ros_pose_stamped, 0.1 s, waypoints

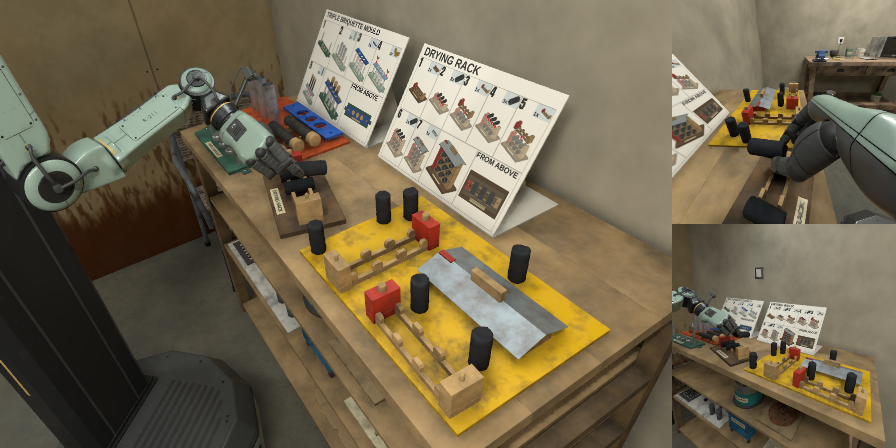R 451 278 133, 57 23 -79, 52 -85 12, 13, tips 19 34 148, 21 79 150, 8 54 76, -14 51 68. Base. Camera 807 -545 656, -25 75 -61, 96 25 -9
pose: {position: {x: 0.4507, y: 0.2776, z: 0.1332}, orientation: {x: -0.905, y: -0.275, z: -0.324, w: 0.031}}
gripper: {position: 0.0133}
thumb: {thumb_x: 0.0194, thumb_y: 0.0341, thumb_z: 0.1483}
index: {index_x: 0.0209, index_y: 0.0791, index_z: 0.1497}
middle: {middle_x: 0.0082, middle_y: 0.0539, middle_z: 0.0755}
ring: {ring_x: -0.0138, ring_y: 0.0511, ring_z: 0.0680}
base: {forward: 0.0000, left: 0.0000, turn_left: 0.000}

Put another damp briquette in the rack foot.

pose: {position: {x: 0.4330, y: 0.2767, z: 0.1183}, orientation: {x: -0.897, y: -0.253, z: -0.355, w: 0.072}}
gripper: {position: 0.0000}
thumb: {thumb_x: 0.0205, thumb_y: 0.0470, thumb_z: 0.1448}
index: {index_x: 0.0222, index_y: 0.0660, index_z: 0.1462}
middle: {middle_x: 0.0082, middle_y: 0.0534, middle_z: 0.0763}
ring: {ring_x: -0.0138, ring_y: 0.0507, ring_z: 0.0683}
base: {forward: 0.0000, left: 0.0000, turn_left: 0.001}
